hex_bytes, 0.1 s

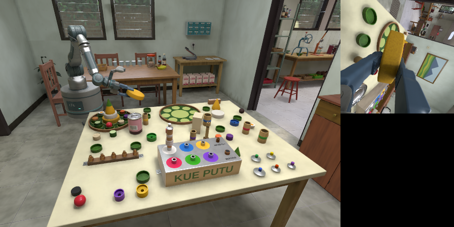R -285 454 1284, 89 39 23, 38 -92 9, 35. Base. Camera 694, 1 45 89, 100 -1 0

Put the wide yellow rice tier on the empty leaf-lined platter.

8048028068008008009F47F5821800
